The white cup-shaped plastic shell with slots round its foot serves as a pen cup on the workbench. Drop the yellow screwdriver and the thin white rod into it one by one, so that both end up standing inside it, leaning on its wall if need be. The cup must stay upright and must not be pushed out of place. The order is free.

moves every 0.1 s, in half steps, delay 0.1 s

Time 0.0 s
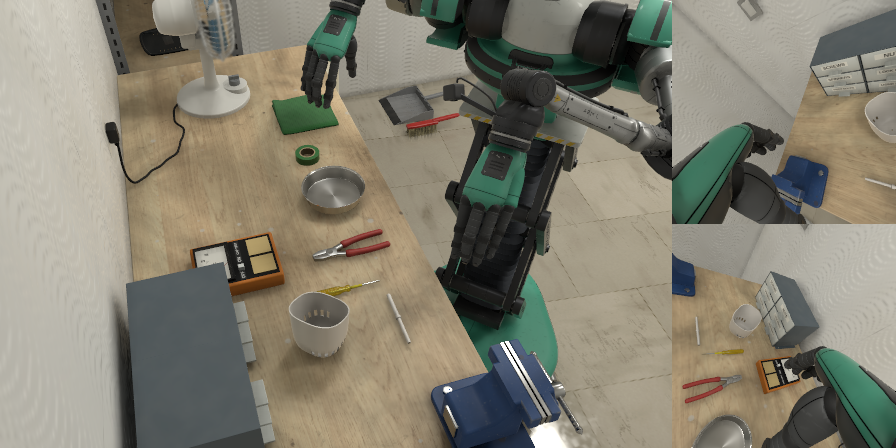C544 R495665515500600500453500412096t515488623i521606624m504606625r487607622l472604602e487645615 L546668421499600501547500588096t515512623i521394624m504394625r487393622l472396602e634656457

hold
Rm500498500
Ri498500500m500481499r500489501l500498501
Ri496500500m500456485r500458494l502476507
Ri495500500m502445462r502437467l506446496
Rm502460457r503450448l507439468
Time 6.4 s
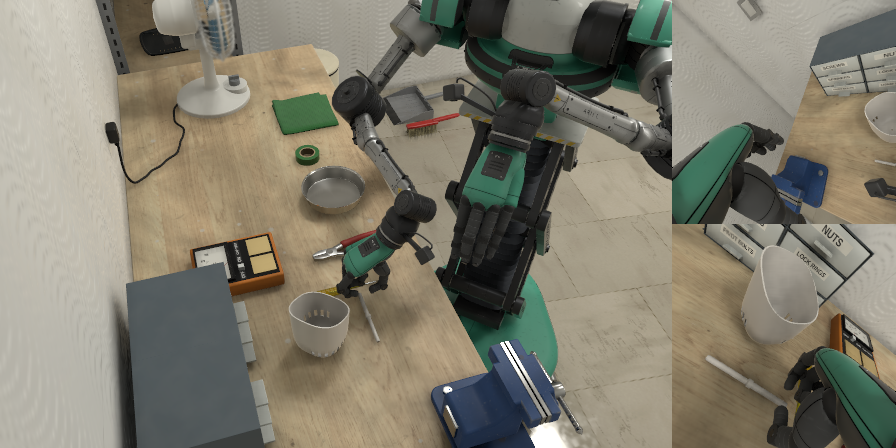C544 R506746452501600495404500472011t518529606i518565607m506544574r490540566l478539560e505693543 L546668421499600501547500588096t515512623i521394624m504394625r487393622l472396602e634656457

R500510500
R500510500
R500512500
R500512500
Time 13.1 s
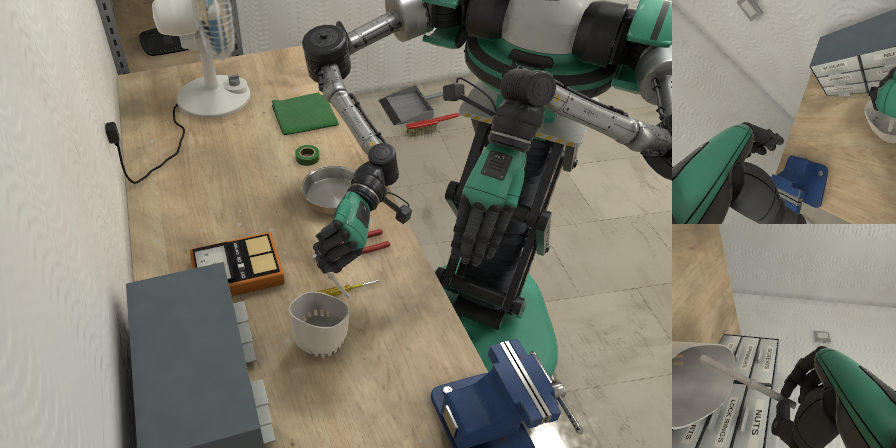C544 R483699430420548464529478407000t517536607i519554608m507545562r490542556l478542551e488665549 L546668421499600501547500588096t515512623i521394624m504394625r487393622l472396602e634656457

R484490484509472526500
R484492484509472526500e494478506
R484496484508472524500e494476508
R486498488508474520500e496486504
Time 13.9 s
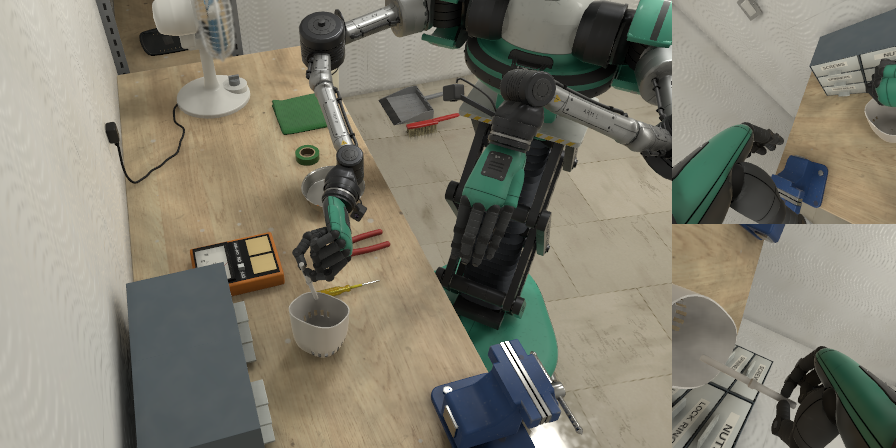C544 R479697424424531443559499419000t517536607i519554608m507545562r490542556l478542551e486660551 L546668421499600501547500588096t515512623i521394624m504394625r487393622l472396602e634656457

hold
hold
R502534502
R502570506
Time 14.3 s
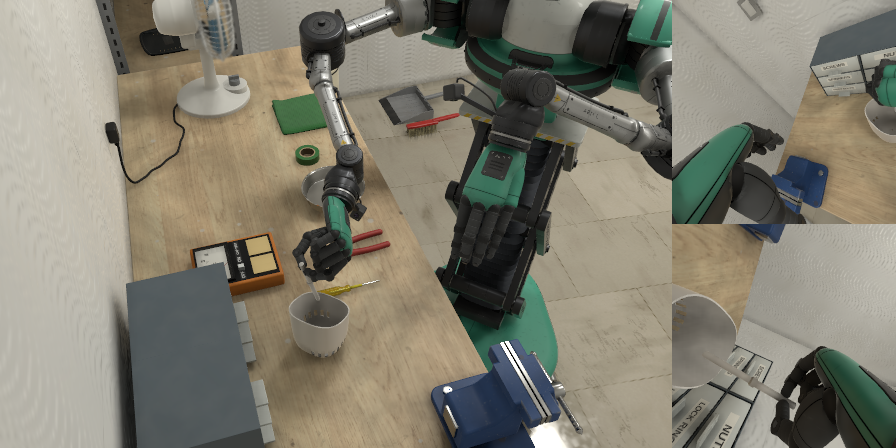C544 R479699424424531443559499419000t518536607i519554608m507545562r490543556l478542551e486661551 L546668422499600501547500588096t515512623i521394624m504394625r487393622l472396602e634656457

R502594506
R502588504
R502574504
R502554504
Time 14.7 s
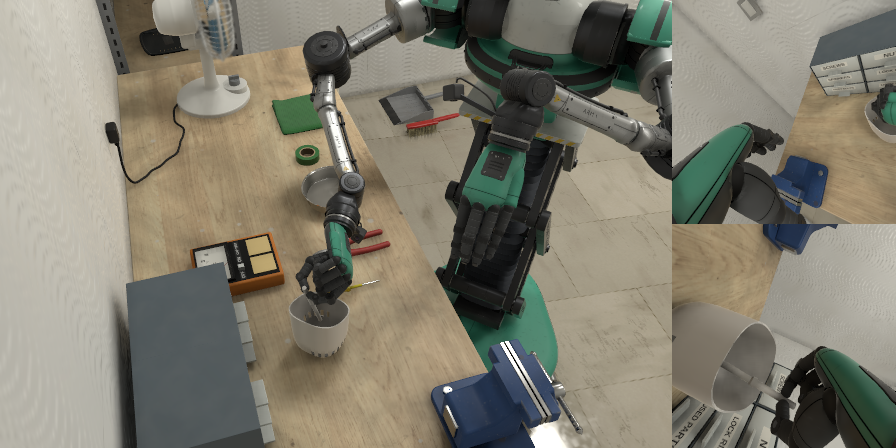C544 R479716425424531444559499419000t518536607i519554608m507545562r490543556l478542551e488670551 L546668421499600501547500588096t515512623i521394624m504394625r487393622l472396602e634656457

R502534502
R502520500
R500510500
hold
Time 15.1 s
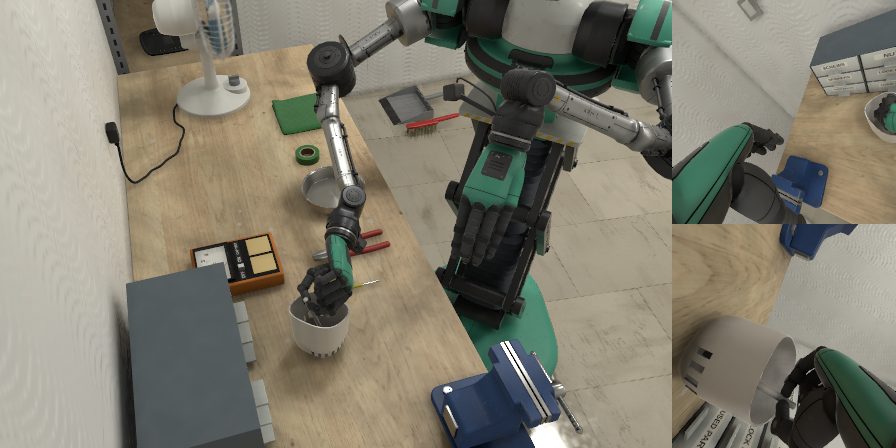C544 R479723426424531444559499419000t518536607i519554608m507545562r490543556l478542551e490676550 L546668421499600501547500588096t515512623i521394624m504394625r487393622l472396602e634656457

R500500500
hold
Rt501505497i501496498
Rt500502499i500499499
Rt500499500i500501500
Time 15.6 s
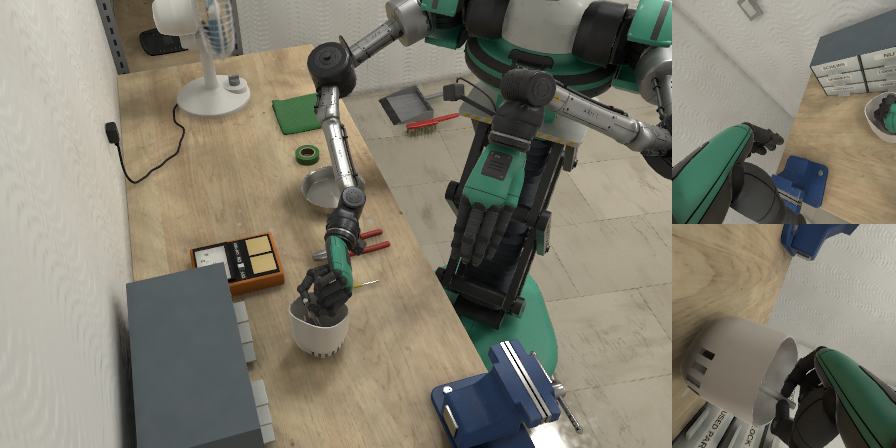C544 R479723426424531444559499419000t518536607i519554608m507545563r490543556l478542551e491676550 L546668421499600501547500588096t515512623i521394624m504394625r487393622l472396602e634656457

Rt500499500i500501500
Rt500498500i500502500
Rt500497500
Rt500494500i499507500m500500502r500499501l500499501
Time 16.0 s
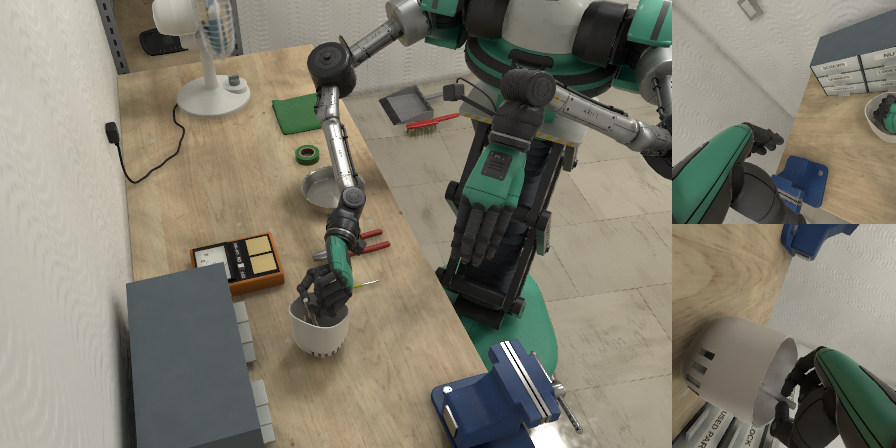C544 R479723426424531444559499419002t518534607i519556608m507545563r490543556l478542551e491676550 L546668421499600501547500588096t515512623i521394624m504394625r487393622l472396602e634656457

Rt500493500i499509500m500499506r500498504
Rt500497500m500498507l500499504
Rm500499507r500499507l501498505
Rm500500506l501499506
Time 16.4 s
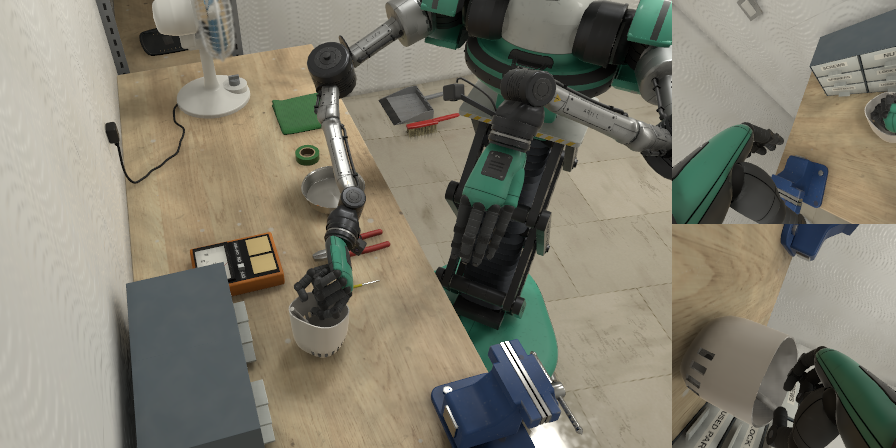C544 R479723426424531444559499419011t518528607i518565608m507543569r490541560l478540553e491676550 L546668421499600501547500588096t515512623i521394624m504394625r487393622l472396602e634656457

Rr500500504
Rr500500502l501499502
Rr500500502l500500502
Rl500500501
R502498502
R508488506
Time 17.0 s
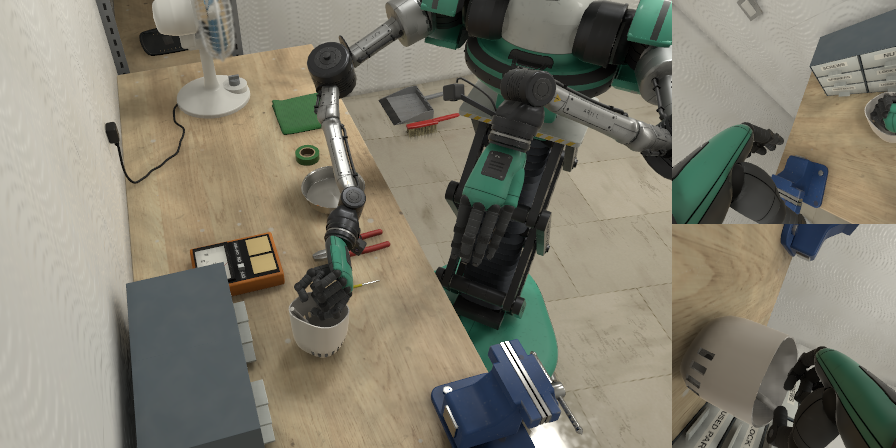C544 R479723426424531444559499419011t518529607i518565608m507543574r490540566l478539559e491676550 L546668421499600501547500588096t515512623i521394624m504394625r487393622l472396602e634656457

R514476514e488478510
R523470526504504490500
R531472537510508478500
R537484545515510472500
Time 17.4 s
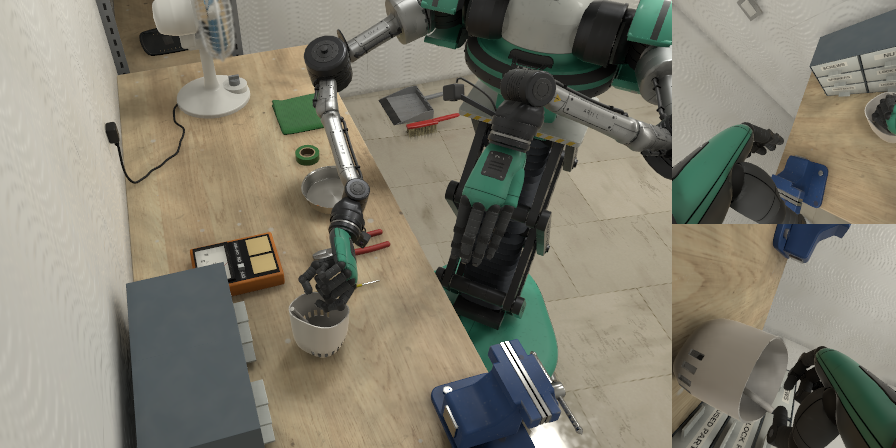C544 R482719428424534444558498419011t518529607i518565608m507543574r490541566l478539559e488672552 L546668421499600501547500588096t515512623i521394624m504394625r487393622l472396602e634656457

R537496549517510470500
R537510551517512468500
R535520553517512466500e488480520
R533528553517512466500
